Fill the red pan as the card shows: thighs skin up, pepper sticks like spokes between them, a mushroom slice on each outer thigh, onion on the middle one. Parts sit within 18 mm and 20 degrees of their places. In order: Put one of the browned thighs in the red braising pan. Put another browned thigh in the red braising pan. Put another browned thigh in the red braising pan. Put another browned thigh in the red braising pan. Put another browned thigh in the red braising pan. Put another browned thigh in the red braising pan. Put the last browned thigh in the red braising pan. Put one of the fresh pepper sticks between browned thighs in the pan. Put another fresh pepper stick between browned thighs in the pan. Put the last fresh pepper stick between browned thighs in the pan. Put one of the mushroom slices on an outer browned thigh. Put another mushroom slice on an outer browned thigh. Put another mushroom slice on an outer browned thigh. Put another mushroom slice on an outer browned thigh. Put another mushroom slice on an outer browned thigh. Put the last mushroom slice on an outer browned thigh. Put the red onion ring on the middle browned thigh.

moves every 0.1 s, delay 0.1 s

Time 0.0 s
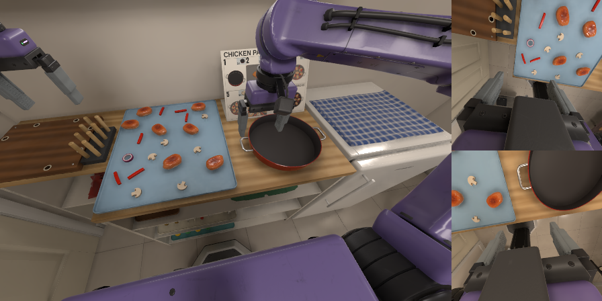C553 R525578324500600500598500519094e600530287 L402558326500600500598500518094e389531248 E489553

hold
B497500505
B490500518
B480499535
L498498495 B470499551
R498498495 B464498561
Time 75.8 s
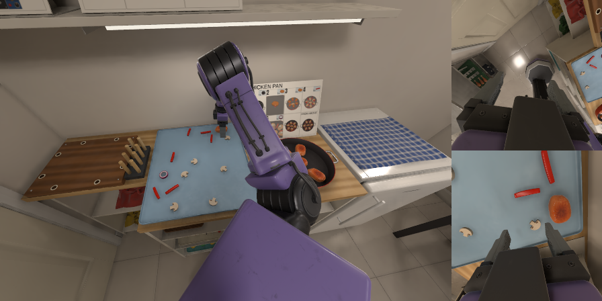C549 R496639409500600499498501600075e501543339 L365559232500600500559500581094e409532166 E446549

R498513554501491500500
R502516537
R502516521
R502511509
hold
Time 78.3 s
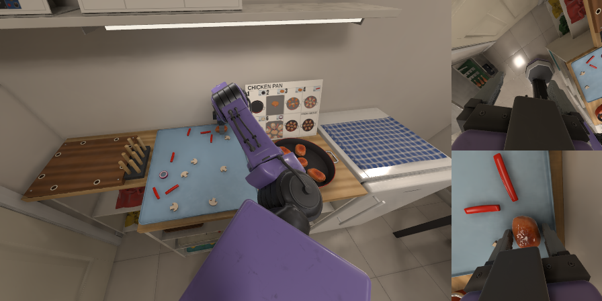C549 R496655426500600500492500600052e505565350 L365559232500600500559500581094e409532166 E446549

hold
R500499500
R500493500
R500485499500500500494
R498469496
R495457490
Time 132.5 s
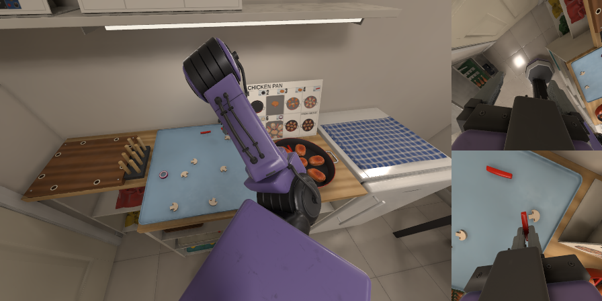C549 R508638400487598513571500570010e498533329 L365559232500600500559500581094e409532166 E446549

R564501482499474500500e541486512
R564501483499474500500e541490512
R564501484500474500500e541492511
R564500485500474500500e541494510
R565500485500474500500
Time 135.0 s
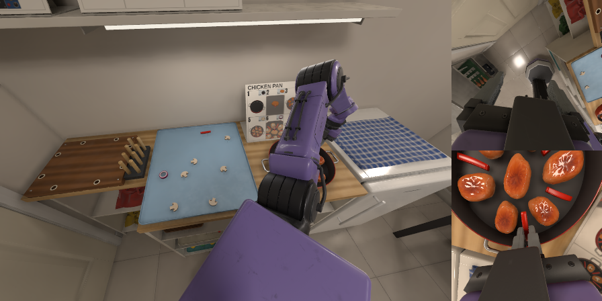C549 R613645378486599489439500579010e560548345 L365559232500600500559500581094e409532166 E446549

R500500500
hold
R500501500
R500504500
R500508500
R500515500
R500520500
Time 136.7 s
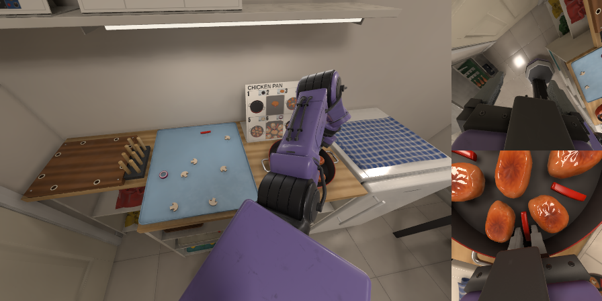C549 R613656378486598489438500579020e563554346 L365559232500600500559500581094e409532166 E446549

R500493500
R499485500
R495470501
R488458501501501500513
R472457504501503499500e469466494
R455465506501505499500e459465494
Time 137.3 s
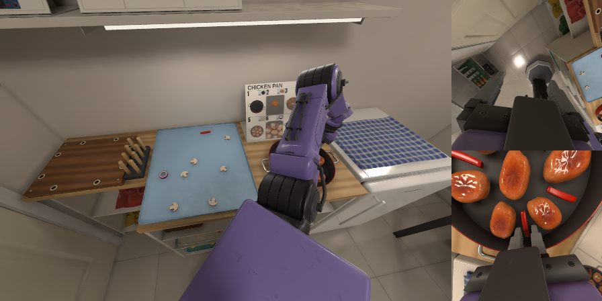C549 R611646379486599490439500579033e557546344 L365559232500600500559500581094e409532166 E446549

R439479509501506498500
R431490511501507498500
R428497512501507498500
R427500511501507498500e452484493
R427500511501507498500e451487492
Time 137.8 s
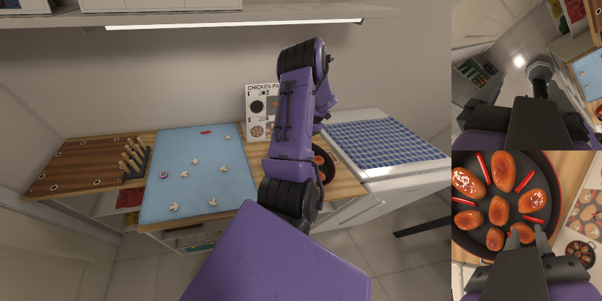C549 R587639383489599493446500584033e538535342 L365559232500600500559500581094e409532166 E446549

R427500510501507498500e452490491
R427500511501507498500e454492489
R428501511501507498500e455495488
R428501511501508498500e456498487
R428501511501508498500e456500486
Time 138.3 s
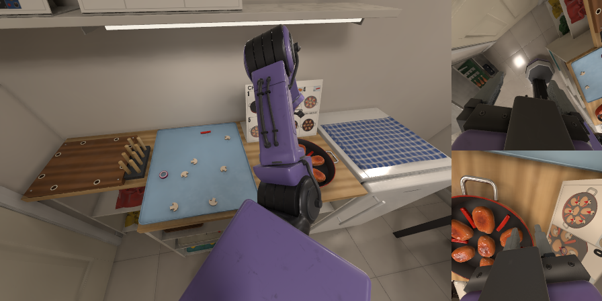C549 R557639388492600496455500589033e519532338 L365559232500600500559500581094e409532166 E446549

R428500511501507498500e457502485
R428500511501507498500e459504485
R428500511501507498500e460507485
R428501511501507498500
R428500513501507498500
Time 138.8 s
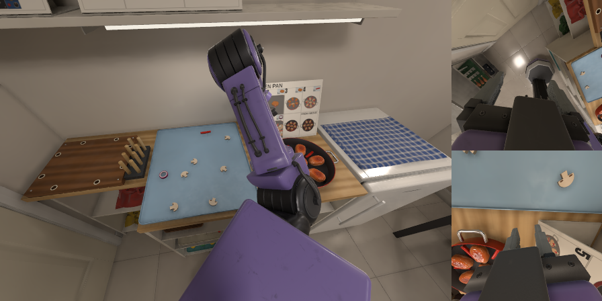C549 R528639393495600498465500594033e501534332 L365559232500600500559500581094e409532166 E446549

R429500515501507498500
R430500518500507498500e470520492
R431501522500506498500e473525497
R434501529500505498500e479529505
R437501536501504499500e487533514
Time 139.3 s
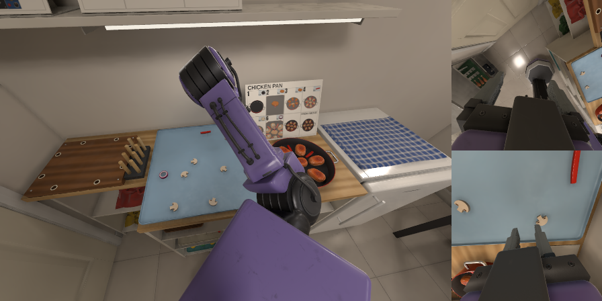C549 R499639400499600499474500597033e490542329 L365559232500600500559500581094e409532166 E446549

R445503545
R454506551501502500500
R466515546
R477523537
R488525522
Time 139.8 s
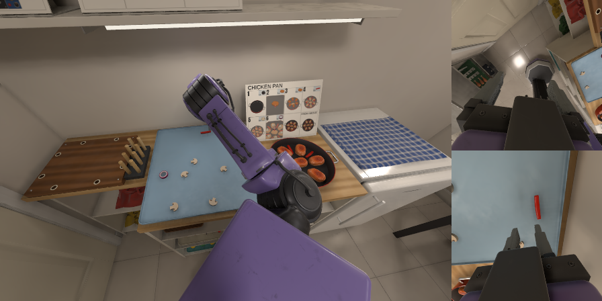C549 R479642417501600499477501597033e491560341 L365559232500600500559500581094e409532166 E446549

R495521512
hold
R501506502
hold
hold
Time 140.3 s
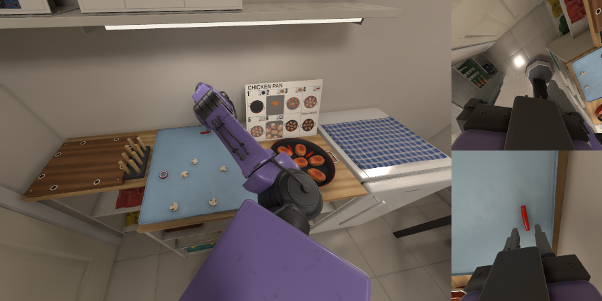C549 R476649422500600500477500597033e493566344 L365559232500600500559500581094e409532166 E446549

hold
hold
R500504499
R500509499
R500515499
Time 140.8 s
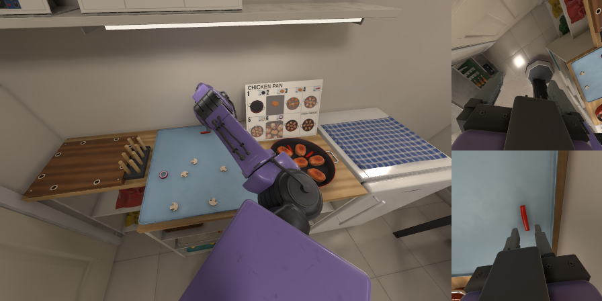C549 R476650422500600500477500597033e493567344 L365559232500600500559500581094e409532166 E446549

R500518500
R500517500
R500513500
R500508499
hold
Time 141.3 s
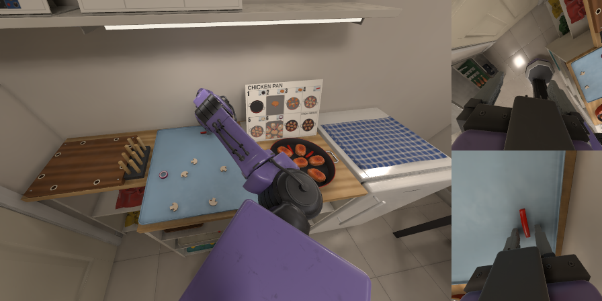C549 R476656421500600500477500597033e493571345 L365559232500600500559500581094e409532166 E446549

R500502500
R500501500
R500500500500500500475
R500500500
hold
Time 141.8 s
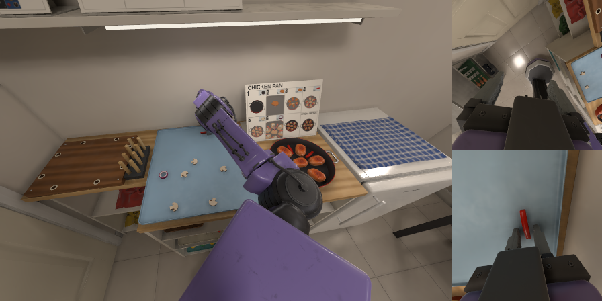C549 R476656421500600500477500597014e493571345 L365559232500600500559500581094e409532166 E446549

hold
R500499500
R500494500500500500497
R501486500
R503471498e496480493
R508459494e494468488
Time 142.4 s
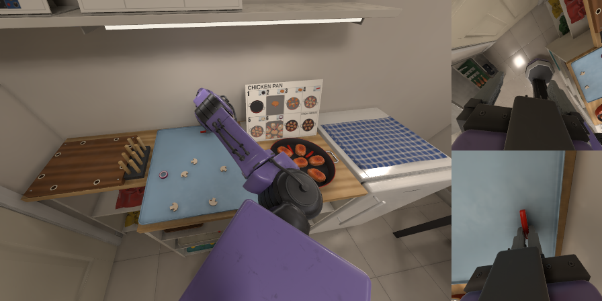C549 R477653421500600500477500597010e493568344 L365559232500600500559500581094e409532166 E446549

R520456483500502500500
R534462473500505500500
R546476463499507500500
R553488458499508500500e497455473
R557496456499508500500e499463475
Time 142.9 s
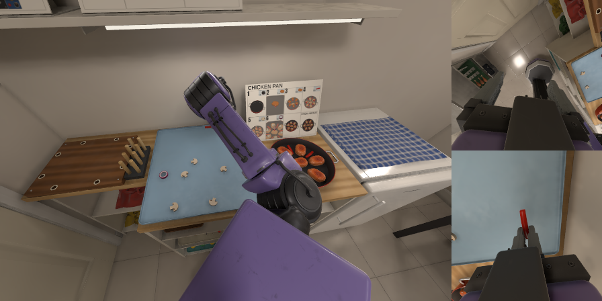C549 R490639411499600501483499599010e491549335 L365559232500600500559500581094e409532166 E446549

R559499456499508499500
R560500457499508499500
R561500459499508499500e510475487
R562501462499508499500e513479492
R564501464499508499500e515482496
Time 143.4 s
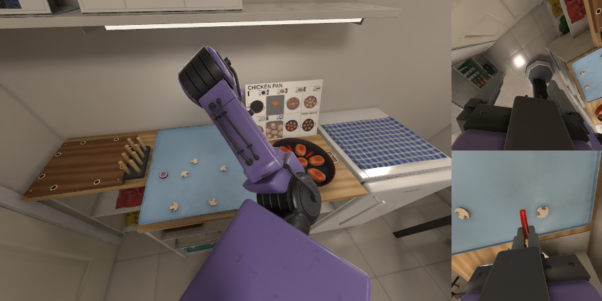C549 R511639396499600501493499600010e492538329 L365559232500600500559500581094e409532166 E446549

R565501466500508500500e518484500
R566501468500508500500
R566501470500508500500
R567501471499508499500e527491509
R567500472499508499500e528493510
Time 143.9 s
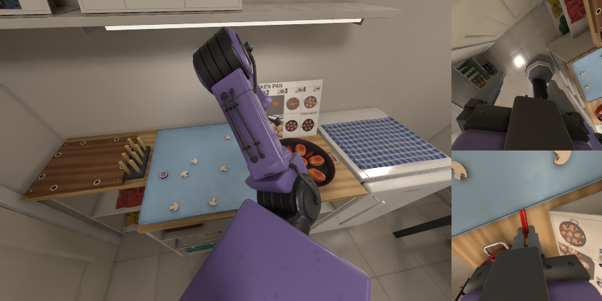C549 R538639383499600501505499600010e500531329 L365559232500600500559500581094e409532166 E446549

R567500473499508499500e529495512
R567500474500508499500e532496513
R567500474500508500500e535498514
R567500474500508500500e537500513
R567500473500508500500e538502513
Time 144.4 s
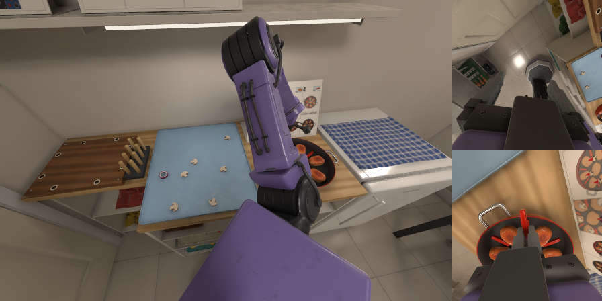C549 R567639371499600500517500599010e517529334 L365559232500600500559500581094e409532166 E446549

R567501473500508499500
R567500473500508499500
R567500474500508499500
R567500474500508499500e543511511
R567501474499508499500
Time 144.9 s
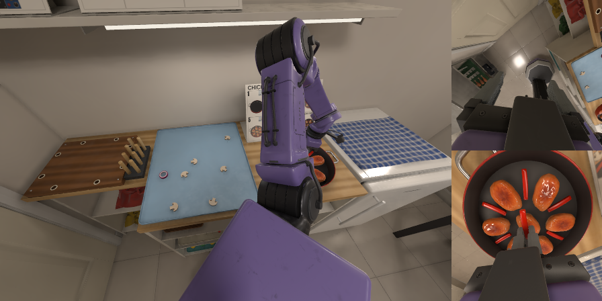C549 R595639360499600500528500596010e534530339 L365559232500600500559500581094e409532166 E446549

R565503475499508499500
R557508478500507499500
R545514483500506499500
R529517489
R516516494
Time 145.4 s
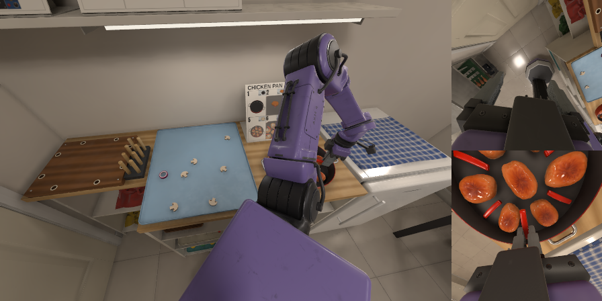C549 R616643351499600500537500593010e550537341 L365559232500600500559500581094e409532166 E446549

R506511498
hold
hold
hold
hold
R501503500
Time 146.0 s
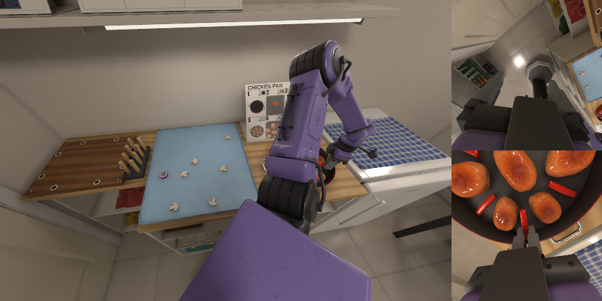C549 R618646351500600500537500593010e552539342 L365559232500600500559500581094e409532166 E446549

R501508500
R502515500
R502520500
R502522499e509513505
R501520500e507512505
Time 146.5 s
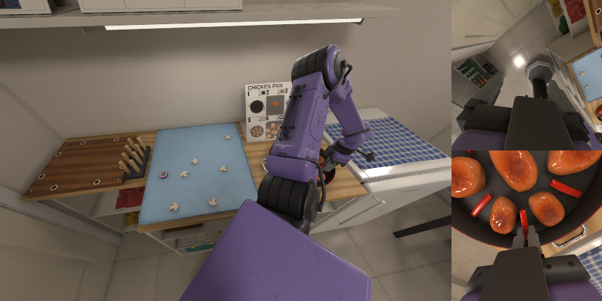C549 R618652351500600500537500593010e555542343 L365559232500600500559500581094e409532166 E446549

R500515499
R500510500
R500506499
R500503500500500500510
hold
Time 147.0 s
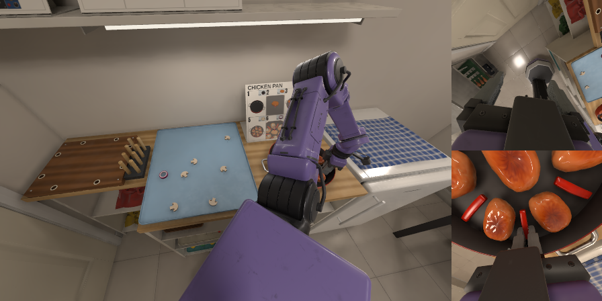C549 R618656351500600500537500593012e557544344 L365559232500600500559500581094e409532166 E446549

hold
hold
hold
R500495500
R500488500
R498475500
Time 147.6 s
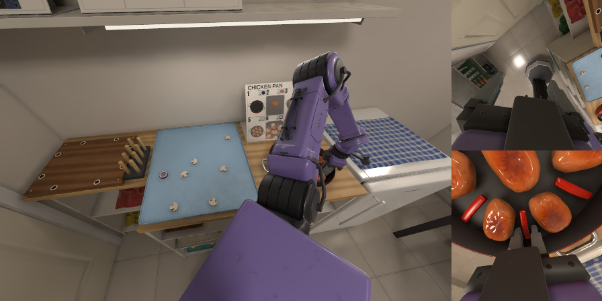C549 R618655351500600500537500593020e556544344 L365559232500600500559500581094e409532166 E446549

R497466500
R496471500e490480490
Re501482487
R499494500e511484484
R500498500500500500527e515485482
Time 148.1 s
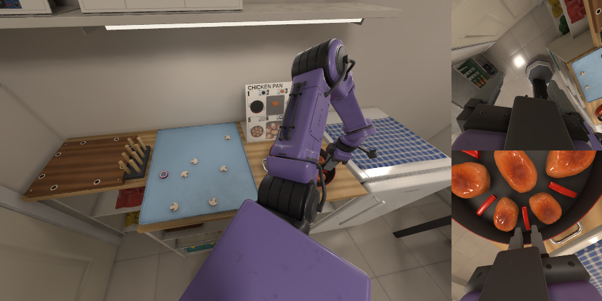C549 R617646351500600500537500593020e555536340 L365559232500600500559500581094e409532166 E446549

R492493502e506481481
R478482505499500499500e486476483
R462478508499499498500e467476489
R450482510498499497500e456479494
R443490511497499497500e452485497
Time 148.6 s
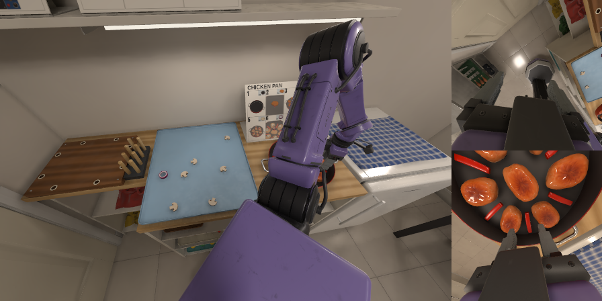C549 R608640353502600499537500593047e548528334 L365559232500600500559500581094e409532166 E446549

R441497512497499497500e451489497
R441500512497499497500e451493496
R441500512498499497500e450495495
R441500511498499497500
R441499511498499497500
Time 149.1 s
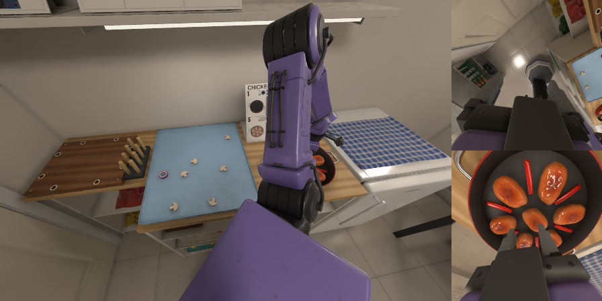C549 R584639358507600496536501593047e528524332 L365559232500600500559500581094e409532166 E446549

R440500511497499497500
R441500512497499497500
R441500512497499497500e452506486
R441500512498499497500e453508484
R440500512498499497500e455509483
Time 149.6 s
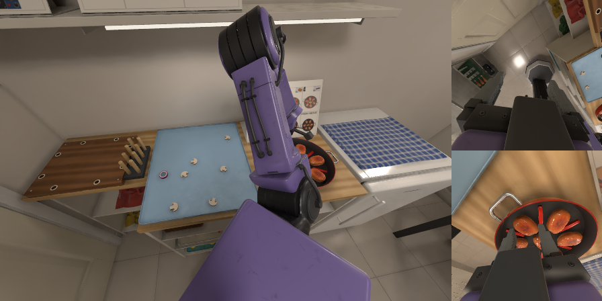C549 R560639363513599493535503594047e508526327 L365559232500600500559500581094e409532166 E446549

R440500512498499497500e459510482
R440499510498499497500e462510480
R440499508498499497500e464511478
R440499502498499497500e467510475
R441500496497499497500e469510473
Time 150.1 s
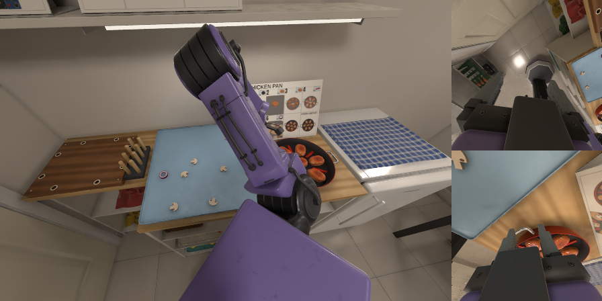C549 R536639367518598490533503594047e491530318 L365559232500600500559500581094e409532166 E446549

R442500487497499497500e472508468
R445500478497499497500e480501466
R450499470498499497500e492490465
R455499462498499497500e504481467
R461499455498499497500e512476469
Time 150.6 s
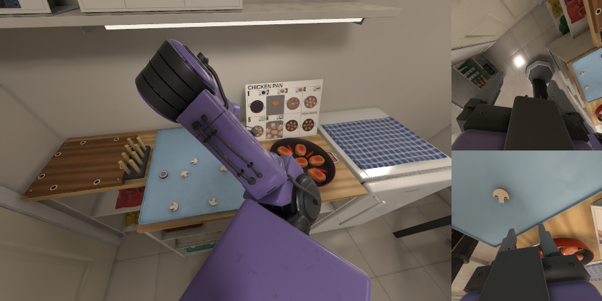C549 R514639358523596487532505595047e484530305 L365559232500600500559500581094e409532166 E446549

R467498450498499498500e518475470
R471498447498499498500e522475472
R475498445498499498500e525476475
R476499444498499498500e526477479
R477499444498500498500e527479484
